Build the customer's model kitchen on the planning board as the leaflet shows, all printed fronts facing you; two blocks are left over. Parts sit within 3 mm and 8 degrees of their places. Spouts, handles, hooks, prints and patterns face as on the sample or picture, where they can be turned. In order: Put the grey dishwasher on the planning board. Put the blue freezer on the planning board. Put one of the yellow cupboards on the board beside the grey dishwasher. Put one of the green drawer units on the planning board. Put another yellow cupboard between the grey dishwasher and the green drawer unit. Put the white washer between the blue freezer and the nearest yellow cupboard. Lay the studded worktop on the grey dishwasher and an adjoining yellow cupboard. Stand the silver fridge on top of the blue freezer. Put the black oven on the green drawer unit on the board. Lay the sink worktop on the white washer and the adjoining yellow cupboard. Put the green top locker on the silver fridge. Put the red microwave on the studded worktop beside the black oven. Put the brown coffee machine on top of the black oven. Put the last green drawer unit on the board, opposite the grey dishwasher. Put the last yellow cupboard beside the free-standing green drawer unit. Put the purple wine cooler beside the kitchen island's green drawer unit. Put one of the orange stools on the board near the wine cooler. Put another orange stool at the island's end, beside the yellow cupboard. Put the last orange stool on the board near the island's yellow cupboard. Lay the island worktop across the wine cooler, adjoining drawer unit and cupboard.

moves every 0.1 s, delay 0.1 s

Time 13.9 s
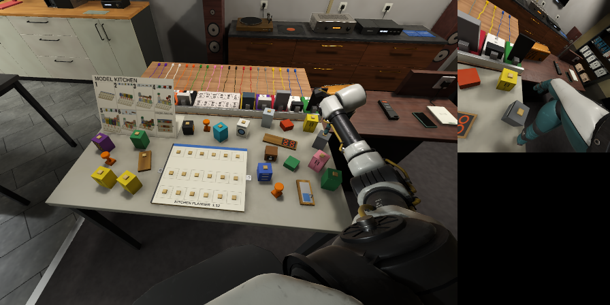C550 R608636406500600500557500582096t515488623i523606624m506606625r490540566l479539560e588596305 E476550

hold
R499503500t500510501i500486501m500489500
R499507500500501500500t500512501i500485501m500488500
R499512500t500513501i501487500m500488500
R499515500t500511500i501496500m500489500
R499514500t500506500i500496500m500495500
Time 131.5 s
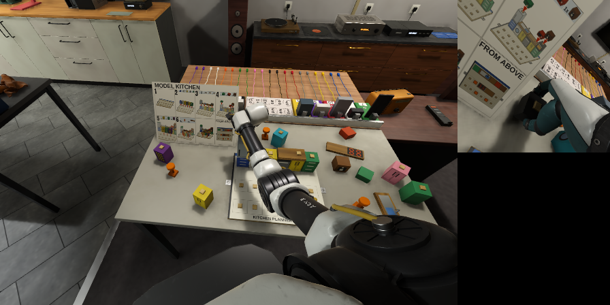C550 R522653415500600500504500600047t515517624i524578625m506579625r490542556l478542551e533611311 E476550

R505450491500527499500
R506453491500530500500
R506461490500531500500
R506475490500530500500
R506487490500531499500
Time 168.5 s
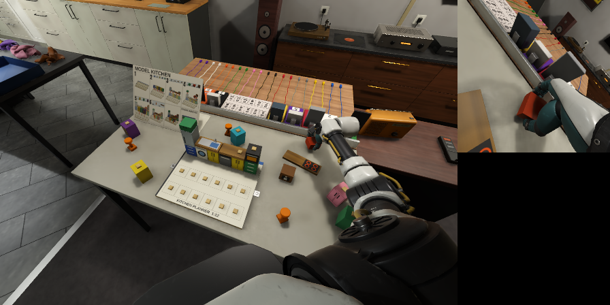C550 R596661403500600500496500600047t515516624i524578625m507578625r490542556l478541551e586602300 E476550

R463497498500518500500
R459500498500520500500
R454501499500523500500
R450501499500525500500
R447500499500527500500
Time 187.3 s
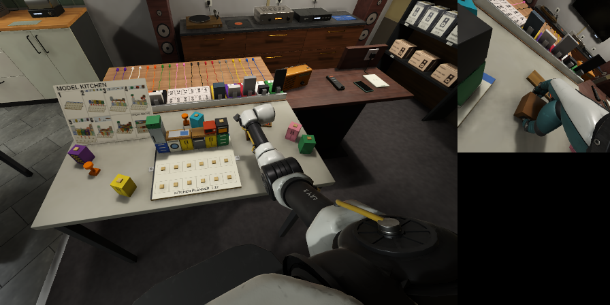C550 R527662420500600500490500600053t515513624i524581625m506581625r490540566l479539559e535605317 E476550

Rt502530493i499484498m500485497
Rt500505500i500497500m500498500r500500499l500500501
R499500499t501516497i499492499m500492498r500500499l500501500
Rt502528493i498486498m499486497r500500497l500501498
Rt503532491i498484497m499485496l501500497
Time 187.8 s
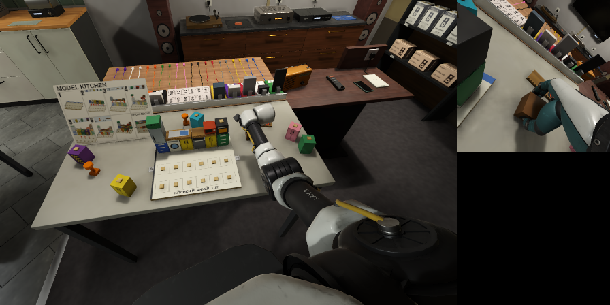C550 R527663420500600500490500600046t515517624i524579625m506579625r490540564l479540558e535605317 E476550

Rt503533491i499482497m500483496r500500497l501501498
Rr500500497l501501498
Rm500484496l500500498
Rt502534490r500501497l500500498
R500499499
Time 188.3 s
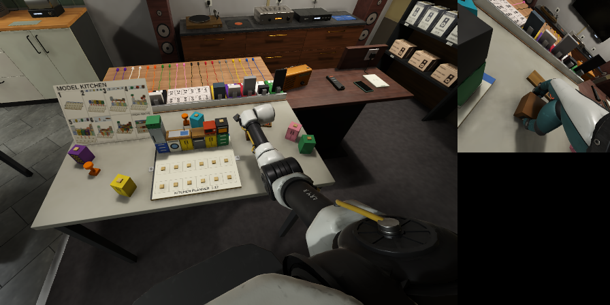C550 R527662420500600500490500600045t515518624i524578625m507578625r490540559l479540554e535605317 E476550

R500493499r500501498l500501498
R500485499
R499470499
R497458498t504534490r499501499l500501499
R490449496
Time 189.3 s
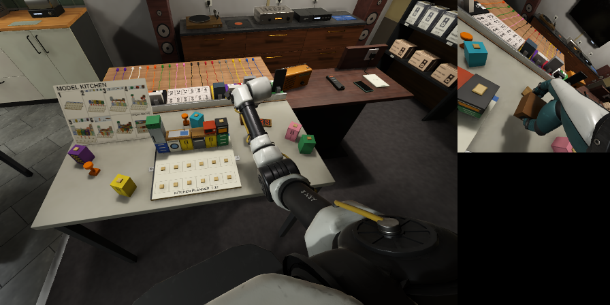C550 R514630416500600501488499599045t515518624i524578625m507578625r490543556l478542551e529605317 E476550

R453471484500496500500
R455481484500497500500
R463492486500498500500
R474503490500498500500
R487510494
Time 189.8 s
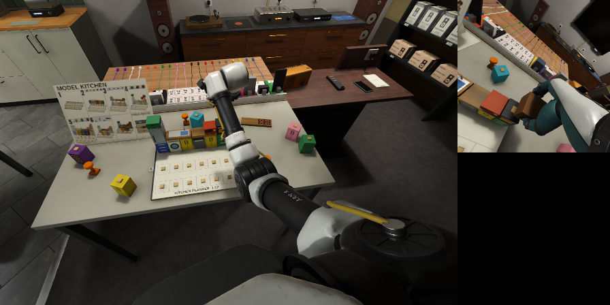C550 R494619409500600500483500599045t515518624i524578625m507578625r490544555l478542551e516603314 E476550

R495510497
R499506499
hold
hold
hold
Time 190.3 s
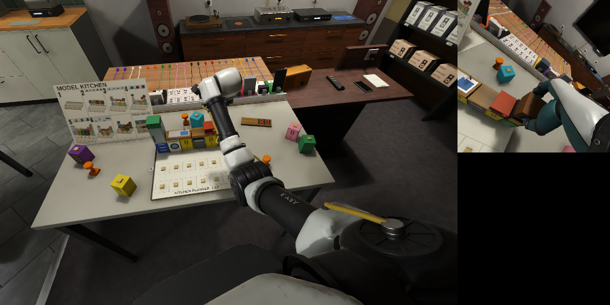C550 R491623408500600500482500598045t515518624i524578625m507578625r490544555l478542551e515604313 E476550

R499502499
R499504499
R500505498
R500504498
R500505499
R499506499
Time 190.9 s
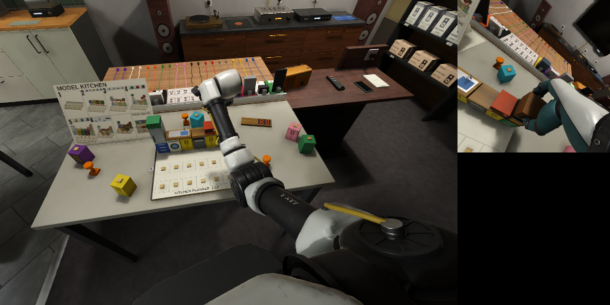C550 R491624408500600500482500598045t515518624i524578625m507578625r490544555l478542551e515604312 E476550

R499507499
R499506498
R500504498
hold
hold
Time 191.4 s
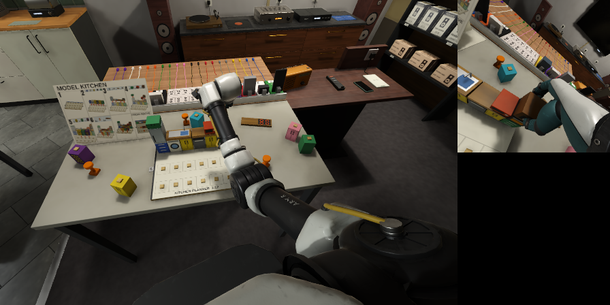C550 R491627408500600500482500598045t515518624i524578625m507578625r490544555l478542551e516605312 E476550

R499501499t502517497i499491499m499492498
R499500499t499500500i500499500m500499500
Rt500498500i500502500m500502500
R499498498t500496500i500504500m500504500
R499493498t500491500i500509500m500509500r500499502l500499501
R500486499i500507500r500497504l501497503
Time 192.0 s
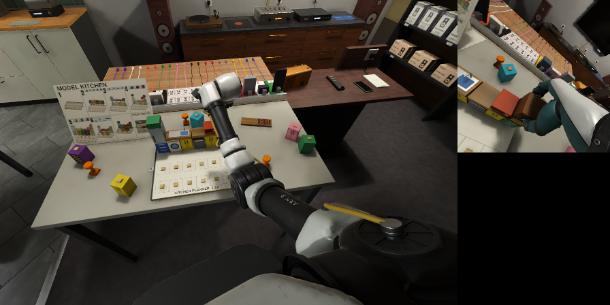C550 R491627408500600500482500598051t515515624i524580625m506580625r490544555l478542551e515605312 E476550

R503477499t500495500i500502500m500502500r500499505l500499504
R509471498t500498500i500501500m500501500r500497505l501499503
R519475497500501500500r500499506l501499506
R531486495500502500500i500501500r500499505
R543498494500503500500
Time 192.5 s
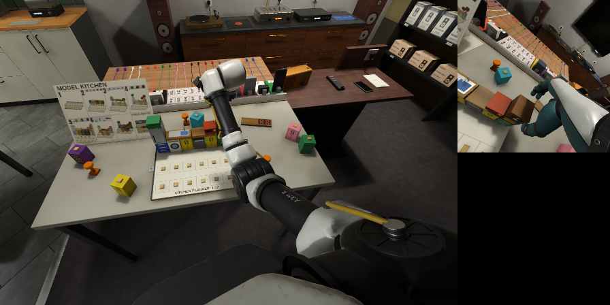C550 R496615408500600500483500599065t515507625i524587626m506587625r490540564l479539557e520603315 E476550

R551506493500504500500
R553512493500504500500
R553515493500503500500
R554517494500503500500
R554518494500504500500
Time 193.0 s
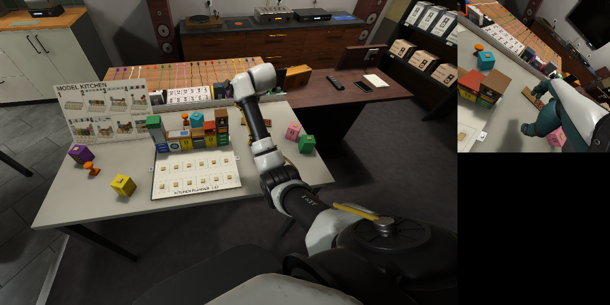C550 R519619406500600500488500599066t515506625i524587626m506587625r490540566l479539559e537609313 E476550

R553518493500504500500
R554518493500503499500
R554517493500503500500
R554517494500504500500
R554518494500504500500
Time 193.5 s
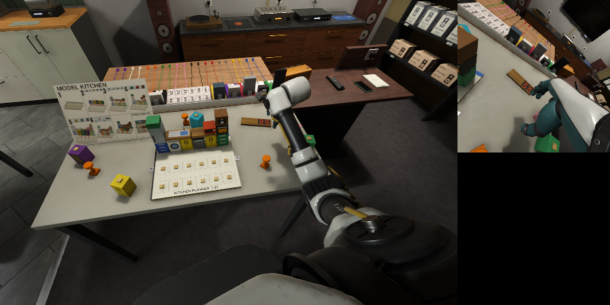C550 R547628404500600500494500600066t515506625i524587626m506587625r490540566l479539559e565610307 E476550

R553518494500504500500
R554518494500504500500
R552517494500503500500
R547517495500503500500
R541516495500503500500m500499500
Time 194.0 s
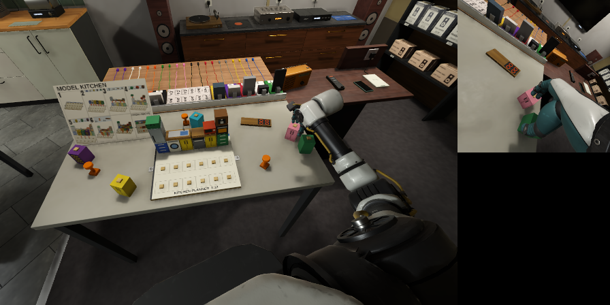C550 R577637401500600500501500600066t515506625i524587626m506587625r490540566l479539559e592599297 E476550

R529513497
R518509498
R507505499500501499500
hold
hold
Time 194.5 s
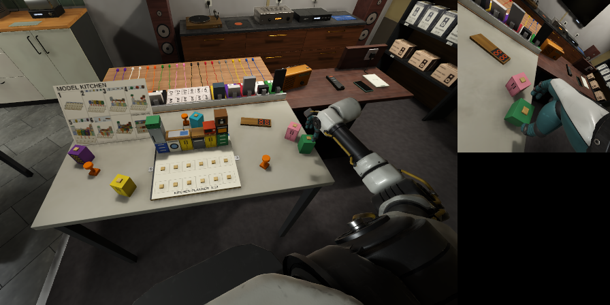C550 R589642400500600500504500600065t515506625i524587626m506586625r490540566l479539559e596596296 E476550

hold
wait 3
R499501501
hold
hold
hold
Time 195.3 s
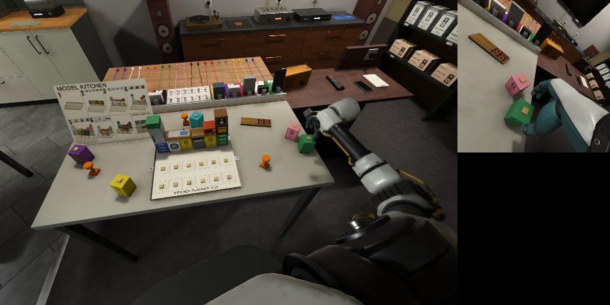C550 R589642401500600500504500600065t515506625i524587626m506586625r490540566l479539559e596597296 E476550

R499507499
R499514499
R498522499
R498525500
R499525500
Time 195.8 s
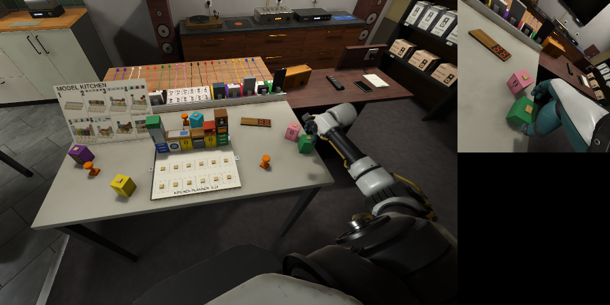C550 R589650400500600500504500600065t515506625i524587626m506586625r490540566l479539559e592601296 E476550

R499521500t500505500i500496500m500496500
R499514500t500508500i499497500
R499508500t500504500i500496500
Rt500509499i499495499m500495499r500500499l500501499
Rt500499500i500499500m500499500r500500501l500501500
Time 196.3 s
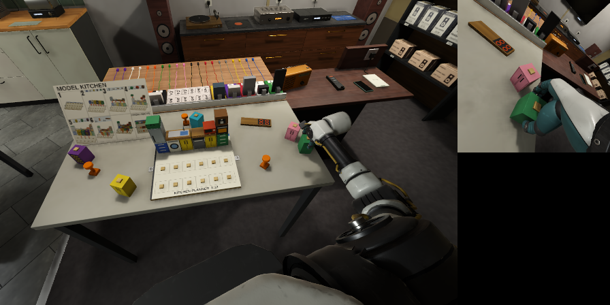C550 R589656401500600500504500600054t515513624i524582625m506582625r490540565l479539559e589604296 E476550

Rm500501500
Rt500504500i500497500m500498500r500500501
Rt501519497i500490499m500491498r500500498l500500499
Rt502531493i499484498m499485497r500500497l501500497
Rt502532491i499484497m499485496r500500497
Rt503532491i498482497m499483496r500500497l501501498
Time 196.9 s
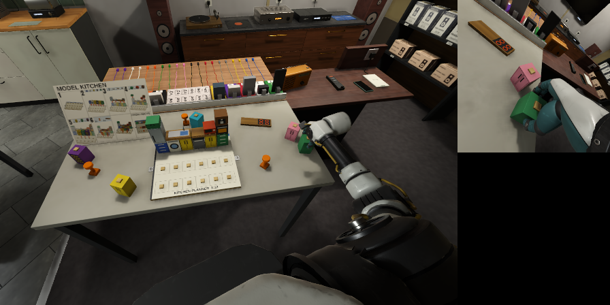C550 R589656401500600500504500600047t515517624i524579625m506579625r490540564l479540557e589604296 E476550

Rt503532491m500483496r500500497l500500498
Rr500500497l500500498
Ri499482497r500500497l500500498
hold
R499499500r500501497l500501498
R499494500500501500500
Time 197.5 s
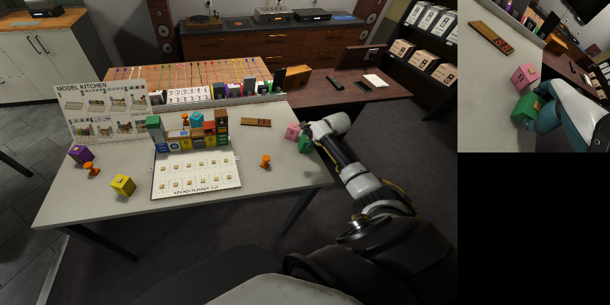C550 R589656401500600500504500600047t515517624i524579625m506579625r490540560l479540554e589604296 E476550

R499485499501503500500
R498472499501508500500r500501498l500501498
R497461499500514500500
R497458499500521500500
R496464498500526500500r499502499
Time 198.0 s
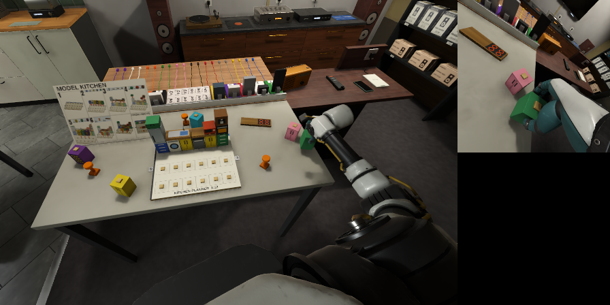C550 R588646400500600500515500599047t515517624i524579625m506579625r490541556l478542551e593600295 E476550

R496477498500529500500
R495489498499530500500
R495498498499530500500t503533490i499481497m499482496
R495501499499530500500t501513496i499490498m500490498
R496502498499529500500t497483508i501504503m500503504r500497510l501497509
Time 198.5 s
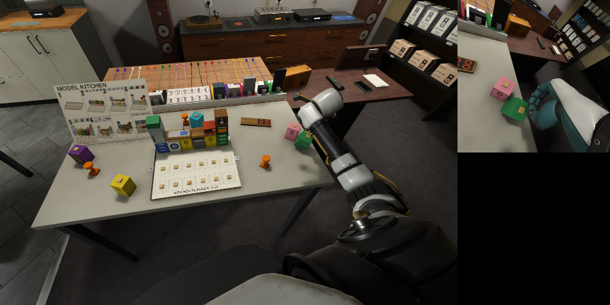C550 R587635399500600501560500580000t518548616i522561622m506562621r490543556l478542551e584604301 E476550

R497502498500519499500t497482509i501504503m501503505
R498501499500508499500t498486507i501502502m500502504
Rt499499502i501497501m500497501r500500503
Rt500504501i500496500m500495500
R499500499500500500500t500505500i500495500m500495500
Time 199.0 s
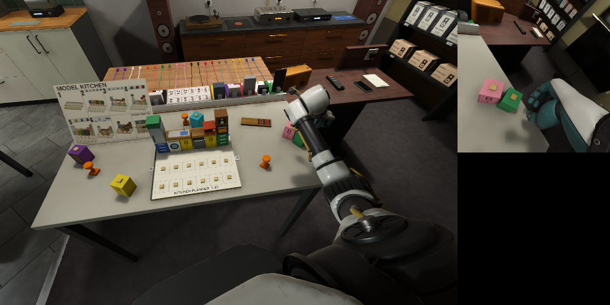C550 R586635399500600500580500560013t515534624i523562625m506561625r490540566l479539560e574607305 E476550

Rt500505500i500494500m500495500
Rt500505500m500495500
R499501500t500498500i500501500m500503500
R499503504500499500500t500481500i500517500m500517500
R499507510500498500500t500470500i500524500m500526500
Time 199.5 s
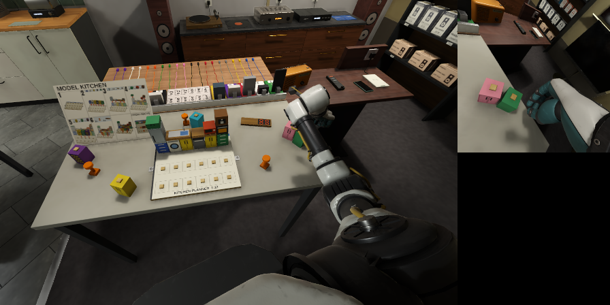C550 R586635399500600500580500560003t515539624i524557626m506557625r490540566l479539560e574607305 E476550

R499512519500497500500t500471500i500526500m500521500
R499517527500496500500m500516500
R498516525500496500500
R498512519500497499500
R499506510501498499500
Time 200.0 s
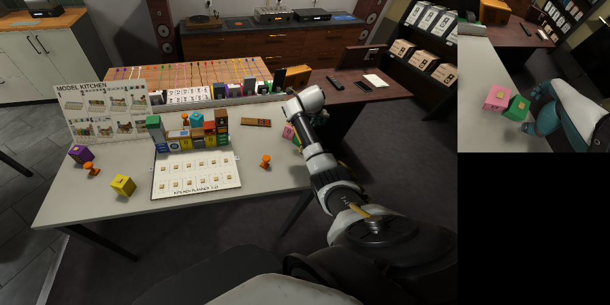C550 R586641409500600499576501565063t515507625i524586626m506585626r490540566l479539560e564604313 E476550

hold
hold
hold
hold
hold
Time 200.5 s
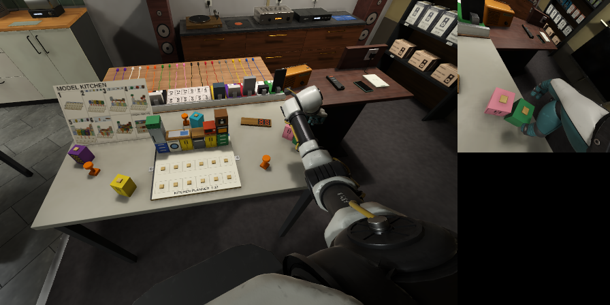C550 R586642411500600500575500566064t515507625i524586626m506586626r490540566l479539560e563604314 E476550

hold
R500500498
hold
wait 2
R499506500
R499513500
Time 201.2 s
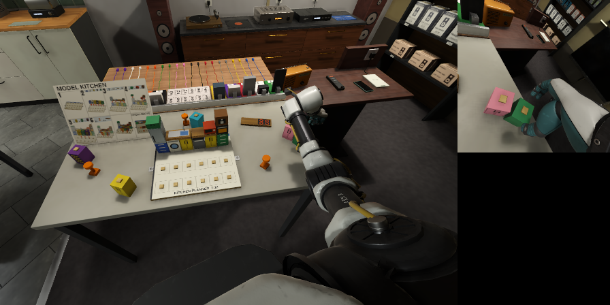C550 R586642411500600500575500566064t515507625i524586626m506586626r490540566l479539560e564604314 E476550

R498521500
R499525500
R499525499
R499521499t500504500i500497500m500497500
R500513499500500500500t500508500m500496499r500500499l500500499
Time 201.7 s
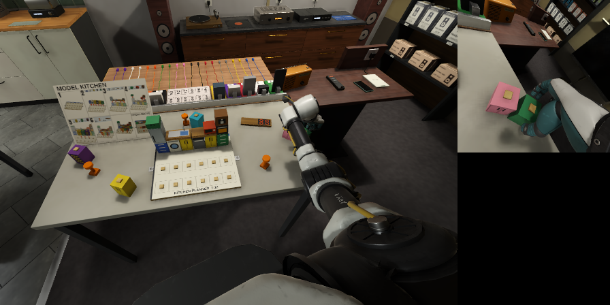C550 R586652411500600500575500566064t515507625i524586626m506586626r490540566l479539560e561605314 E476550

R500506499t500504500m500497500r501500500l500501500
R499502499t500509499i500496499m500495499r500500499l500500499
Rt500499500i500499500m500500501r500500501l500500501
Rm500501500
Rt500498500i500495500m500501500
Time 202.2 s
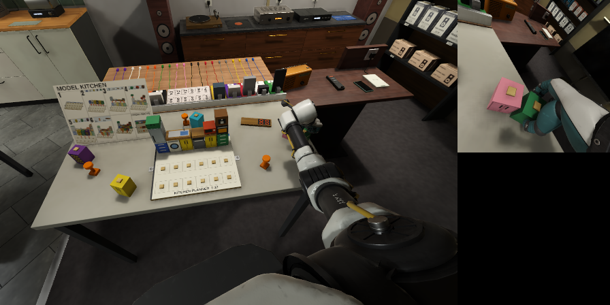C550 R586656411500600500575500566053t515514624i524582625m506582625r490540566l478539560e560605314 E476550

Ri500495500m500499500
Ri500495500m500499500
Rt501512499i500496499m500494499r500500499l501500499
Rt502525496i499491499m500489498r500500497l501500497
Rt503534492i498485497m499485496
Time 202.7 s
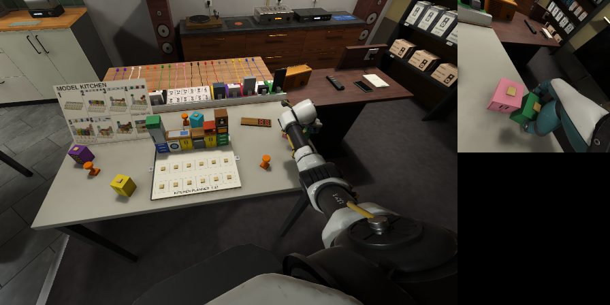C550 R586656411500600500575500566049t515515624i524578625m506579625r490540566l479539560e560605314 E476550

Rt502531492i498484497r500500497l501500497
Rt502532491i498480496m500483495r500500497l501500497
Rm500483496r500500497
Rr500500497l500500498
Ri499481496r500500497l500500498
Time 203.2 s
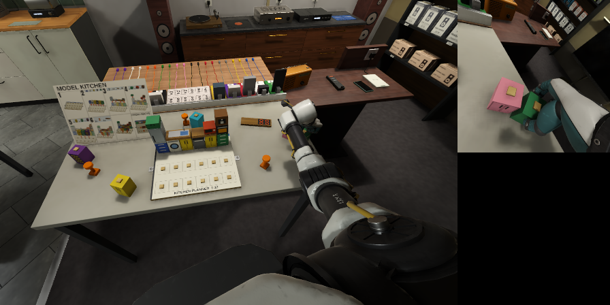C550 R586656411500600500575500566047t515517624i523578625m506578625r490540561l479539555e560606314 E476550

hold
R500497500m500484496r500501498l500501498
R500491500
R500479500
R499466499t503533491r500501499l500501499
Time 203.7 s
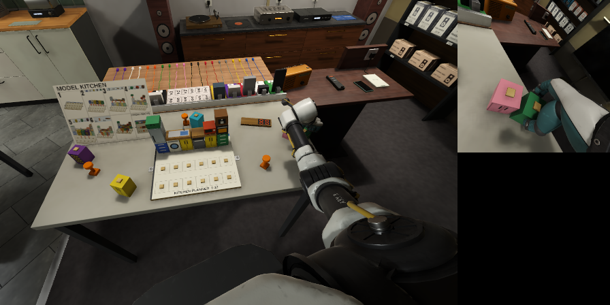C550 R586652411500600500575500566047t515516624i524578625m507578625r490541558l479540552e561605314 E476550

R499457498500502500500
R499455496500504500500
R499460494500509500500r499501499l500501499
R498472490500515500500
R497485487500521500500
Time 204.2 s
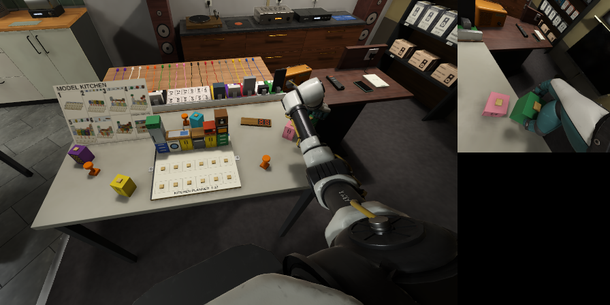C550 R586634410500600500581500559047t515516624i524578625m507578625r490542557l478541551e564603315 E476550

R497495484499526500500r500501499
R497501483499528500500
R497504482500529500500
R497507482500527500500
R498507485500524500500
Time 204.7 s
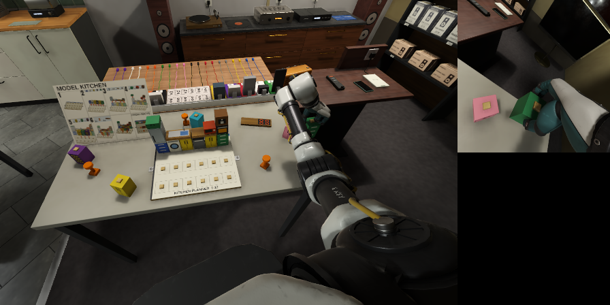C550 R585633402500600500599500516047t515516624i524578625m507578625r490543556l478542551e558602318 E476550

R499506488499519500500
R499504491499513500500
R499502495500507500500
R499501497
hold
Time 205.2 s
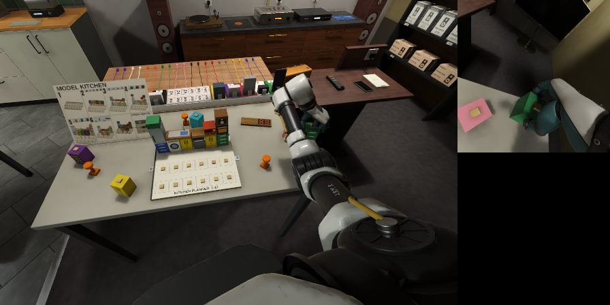C550 R585635397500600500600500491047t515516624i524578625m507578625r490543556l478542551e555600320 E476550

hold
hold
B500503501
B501511505
B501522511
R495498498500500499500 B502534517
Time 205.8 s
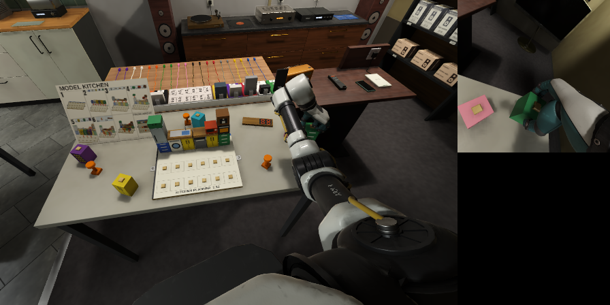C550 R584635397499600500600501491047t515516624i524578625m507578625r490543556l478542551e553600319 E476550

R495498499 B502545522
B503554526
B503561529
B503565531
B502567533
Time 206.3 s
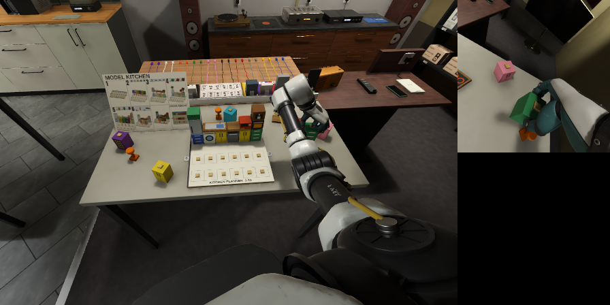C550 R584635397500600500600500491047t515516624i524578625m507578625r490543556l478542551e559600320 E476550

B502567533
B502565532
B502561530
B502555527
Rt504533491 B502546523
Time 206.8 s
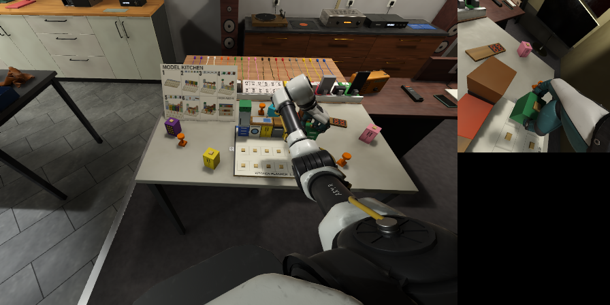C550 R586635398500600500600500491047t515516624i524578625m507578625r490543556l478542551e559600320 E476550

R501500499 B502536518
B501526512
B501514507
hold
hold
